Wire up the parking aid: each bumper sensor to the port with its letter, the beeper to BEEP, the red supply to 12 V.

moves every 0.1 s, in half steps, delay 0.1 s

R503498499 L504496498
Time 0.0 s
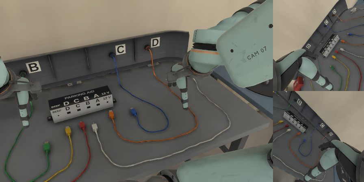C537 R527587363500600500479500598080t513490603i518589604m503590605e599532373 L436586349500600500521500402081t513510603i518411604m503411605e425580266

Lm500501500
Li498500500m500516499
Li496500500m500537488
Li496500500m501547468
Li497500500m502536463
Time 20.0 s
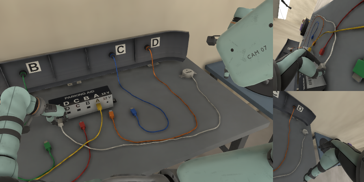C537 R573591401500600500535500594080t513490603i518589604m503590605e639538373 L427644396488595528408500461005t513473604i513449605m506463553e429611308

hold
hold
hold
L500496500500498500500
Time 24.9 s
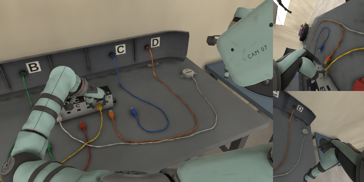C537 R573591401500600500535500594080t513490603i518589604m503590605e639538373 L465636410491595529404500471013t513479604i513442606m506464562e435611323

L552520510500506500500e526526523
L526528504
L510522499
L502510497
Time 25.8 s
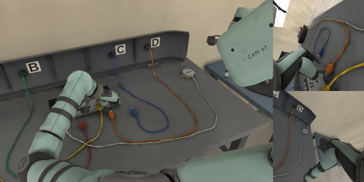C537 R573591401500600500535500594080t513490603i518589604m503590605e639538373 L474642413492595530404500474013t513479604i513442606m506464562e440616327

L500532496
L499532497t499497500i499503500
L501520498500498500500t500495500i500505500
L502508497t500495500i500506500
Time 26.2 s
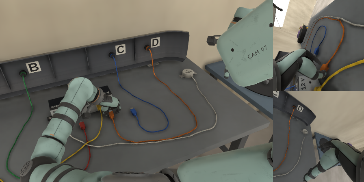C537 R573591401500600500535500594080t513490603i518589604m503590605e639538373 L474649412492595530404500474013t513479604i513443606m506464562e441620326

L502502497t500496500i501506500
Lt499500500i500502500
Lt501494498i501507497
Lt502487496i502513495m500500498
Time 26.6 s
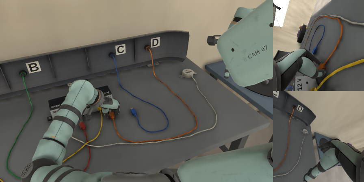C537 R573591401500600500535500594080t513490603i518589604m503590605e639538373 L474650412492595529404500473007t513475605i513447606m506464562e441621325

Lt502482494i503517493m500500497
L501496498t502483494
Lm500500497
Lm500500497
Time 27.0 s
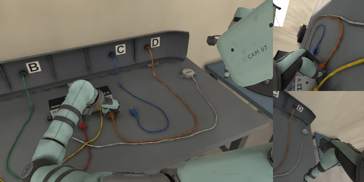C537 R573591401500600500535500594080t513490603i518589604m503590605e639538373 L474651412492595529404500473005t513474604i513449605m506464559e441621325

L501494498
L501478498m500500497
L499458497
L489442491
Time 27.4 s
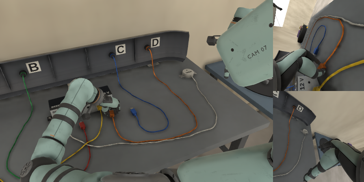C537 R573591401500600500535500594080t513490603i518589604m503590605e639538373 L474648412492595529404500473005t513473604i514449605m506463556e441620326

L472434485500498500500m500499498
L444452473500494500500
L418480462500490500500
L406494458500490500500
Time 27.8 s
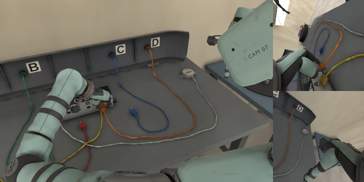C537 R573591401500600500535500594080t513490603i518589604m503590605e639538373 L465637408491595529405500470005t513473604i514449605m506463553e436613323

L405498460500490500500
L409498462500488500500
L417502464500490500500
L442518479500494500500
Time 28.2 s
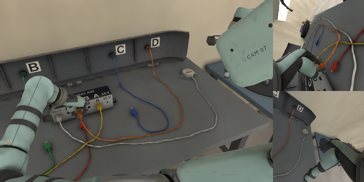C537 R573591401500600500535500594080t513490603i518589604m503590605e639538373 L444637400489595529407501462005t513473604i514449605m506462553e430610311

L470534496
L486528512
L491512518
L496500514
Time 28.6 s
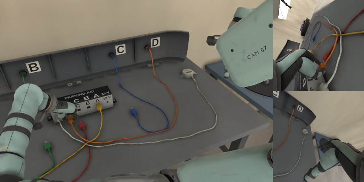C537 R573591401500600500535500594080t513490603i518589604m503590605e639538373 L436643400489595529408501461005t513473604i514449605m506462553e430612309

L500496507
L502496501
hold
hold
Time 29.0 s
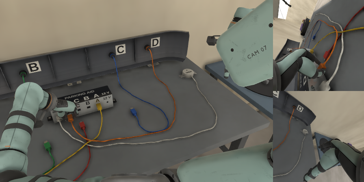C537 R573591401500600500535500594080t513490603i518589604m503590605e639538373 L436644402488595529408501461005t513473604i514449605m506462553e431612312

hold
L502496501499498502500
L500496504
L500496504502498501500
L500494504
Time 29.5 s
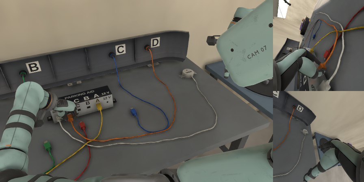C537 R573591401500600500535500594080t513490603i518589604m503590605e639538373 L436644402487595528409500460005t513473604i514449605m506462553e431612312

L500494504500500500500
L500496504
L500496504
L500496504t503484494
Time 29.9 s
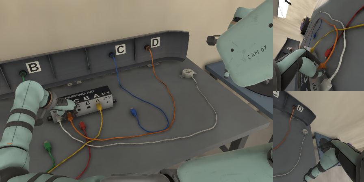C537 R573591401500600500535500594080t513490603i518589604m503590605e639538373 L435644404487595528409500459005t513473604i514449605m506462553e431612314

hold
hold
L498498503t502480493i503520492
L494498506t504469485i506530484
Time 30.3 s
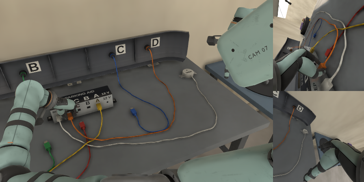C537 R573591401500600500535500594080t513490603i518589604m503590605e639538373 L435644404487595528409500459005t515473604i514449605m506462553e431612315

L493498508t504465481i507534479
L493498508i508535479
L491498507
L490500508t503466481
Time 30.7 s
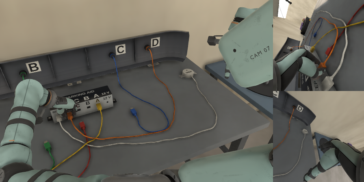C537 R573591401500600500535500594080t513490603i518589604m503590605e639538373 L434644405488595528408500460004t515472604i513448605m506462553e432612316

L489500510
L489500510
L491500507
Li508536478
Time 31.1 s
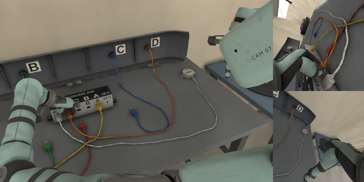C537 R573591401500600500535500594080t513490603i518589604m503590605e639538373 L433644406488595528408500460004t515472604i513448605m506462553e433611318

hold
hold
L499498502t502472486i506531483m500500499
L504498498t500479491i504525489
L504498498t500483494i503519492
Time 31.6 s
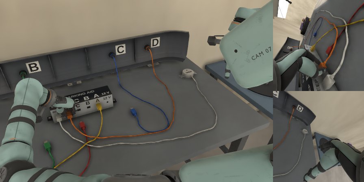C537 R573591401500600500535500594080t513490603i518589604m503590605e639539373 L434644406488595528408500460004t515472604i514448605m506462553e433611318

L504496498t500488496i502513495
Lt500495499i500505499
Lt501499500i499499500
Lt501500500
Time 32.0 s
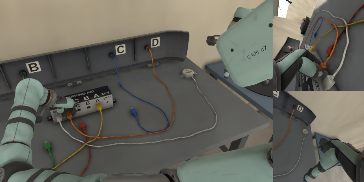C537 R573591401500600500535500594080t513490603i518589604m503590605e639538373 L434644406487595528409500459006t514474604i514448605m506463552e432611317

Lt501500499i500498500
L503496499t501501499i500498500
Lt500503499i500496500
Li500497500
Lt500502500i500499500
L501492498t499501501m500501504
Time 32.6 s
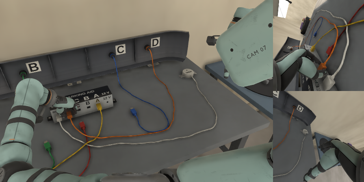C537 R573591401500600500535500594080t513490603i518589604m503590605e639538373 L434644406487595528409500459012t515477603i514443605m506463552e432611317

L502478497m500502506
L508464491t498500501i499500500m500502506
L523458481500498500500m499500505
L541462474500496500500t499500500m499499504
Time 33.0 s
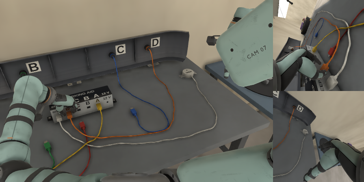C537 R573591401500600500535500594080t513490603i518589604m503590605e639538373 L434640406487595528409500459012t514478604i513444605m506465558e431610316

L556482466500494500500e492508467
L560506466500492500500
L544524477m500500501
L523530488
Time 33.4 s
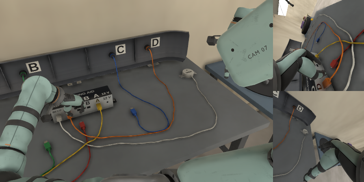C537 R573591401500600500535500594080t513490603i518589604m503590605e639538373 L445637399485595528411499455012t513478604i513443606m505464561e429610309

L508522495
L501508498
hold
L504496498
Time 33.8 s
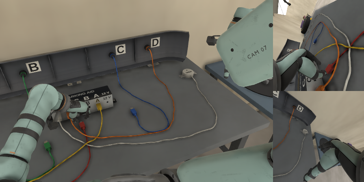C537 R573591401500600500535500594080t513490603i518589604m503590605e639538373 L447642398485595527411500455012t513478604i513443606m505464562e429613307

hold
hold
L501512498
L501526498
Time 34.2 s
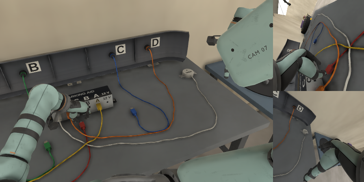C537 R573591401500600500535500594080t513490603i518589604m503590605e639538373 L448642398486595527411500455012t513478604i513443606m505464562e429613307

L504532498500498500500
L504532498t500497500i500503500
L504522498t500495500i500506500
L502508497
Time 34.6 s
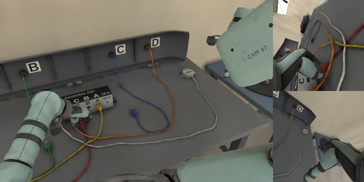C537 R573591401500600500535500594080t513490603i518589604m503590605e639538373 L448649398485595527411500454012t513478604i513444606m505464562e431617306

L501500498t500495500i501505500
L501498498500500500500t500496499i501505499
Lt501489497i502513496m500499499
Lt502482494i503519493m500500497
Lt502481493i503520492
Lm500500497
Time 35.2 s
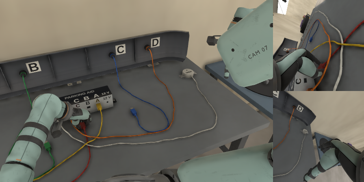C537 R573591401500600500535500594080t513490603i518589604m503590605e639538373 L448650398486595527411500454005t513474604i513448606m505463561e431618306

Lt502482494m500500497
hold
Lm500500497
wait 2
L501498498m500500498
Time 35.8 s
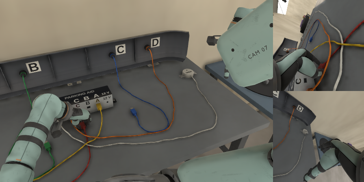C537 R573591401500600500535500594080t513490603i518589604m503590605e639538373 L448650398486595527411500454005t513473604i513449606m505463555e431618306

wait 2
L503478499m500499499
L504456500
L516440508
L535434516500502500500
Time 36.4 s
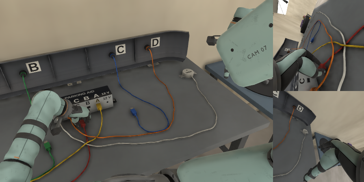C537 R573591401500600500535500594080t513490603i518589604m503590605e639538373 L448646398486595527411500454005t513473604i513449606m505463553e430615306

L562454533500506500500
L586480547500506500500
L595494552500506500500
L587500550501506498500
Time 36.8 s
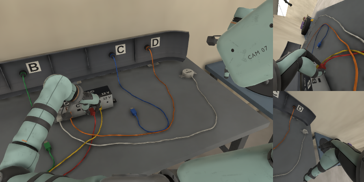C537 R573591401501600500535500594080t513490603i518589604m503590605e639538373 L460637405486595527410499457005t513473604i513449606m505462553e432612316

L559516538501506498500
L531530526
L508526521
L495514520
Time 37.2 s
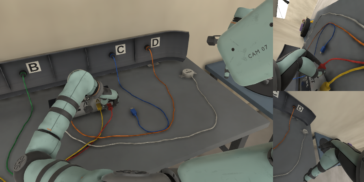C537 R573591401500600500535500594080t513490603i518589604m503590605e639538373 L474642414488595527408500460005t513473604i513449606m505462553e439615327

L493504515
L499498506
L500496500
hold
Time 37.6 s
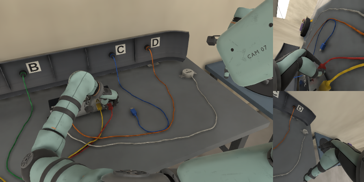C537 R573591401500600500535500594080t513490603i518589604m503590605e639538373 L473644418488595528408500460005t513473604i513449606m505462553e441616329

hold
hold
L500496500501498498500
L496496502
L496496502
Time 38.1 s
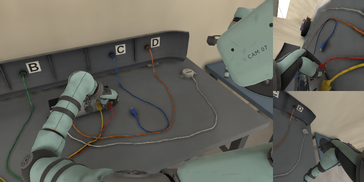C537 R573591401500600500535500594080t513490603i518589604m503590605e639538373 L472644418489595528409501459005t513473604i513449606m505462553e441616329

L498494503
L500494504
L500496504
L499498506
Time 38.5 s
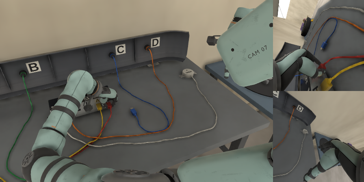C537 R573591401500600500535500594080t513490603i518589604m503590605e639538373 L472643419489595528409501459005t513473604i513449606m505462553e442616330

L499498506
L498498503
hold
hold
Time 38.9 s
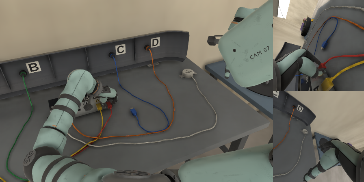C537 R573591401500600500535500594080t513490603i518589604m503590605e639538373 L471643420489595528409501460005t514474605i513449606m505462553e442616331

L497500505t502472488i505527487
L493500508t504463480i508536478
L492500509t504463479i508536477
L492500509i508537477
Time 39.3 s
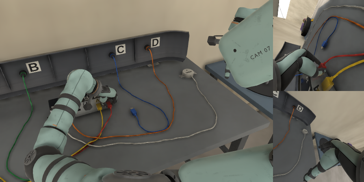C537 R573591401500600500535500594080t513490603i518589604m503590605e639538373 L471643421489595528408501460004t515472604i513449606m505462553e443616331

L488502512t502464479
L486502512
hold
hold
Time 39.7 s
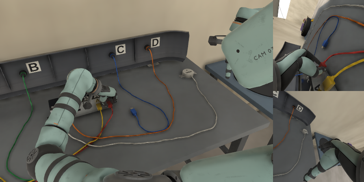C537 R574590401500600500535500594080t513490603i518589604m503590605e639538373 L471643422489595528408501460003t518471604i514448606m505462553e443615333

hold
L495502501t499481492i503522491
L499500497t499500500i500501500
L499500497t500501500i499499500
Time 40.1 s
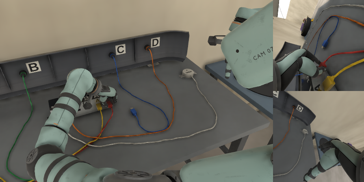C537 R573591401500600500535500594080t513490603i518589604m503590605e639539373 L471643421489595528408501460004t518471604i515447606m505462553e443615332

L500498496t500501500i499499500
L505500487t500501499i500499499
L512502477502502501500t500502499i500498499
L515504472t498506500i500496499m500501503e498516485
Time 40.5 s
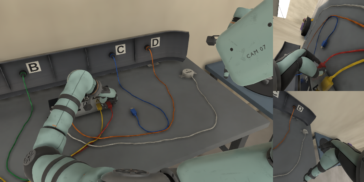C537 R573591402500600500535500594080t513490603i518589604m503590605e639538373 L471644420489595528409501460008t518474604i514445606m505462553e442616331

L514504473501502503500t495501501i499505499m500501509
Lt495498501i499505500m500501509
hold
Lt499496500i500505500
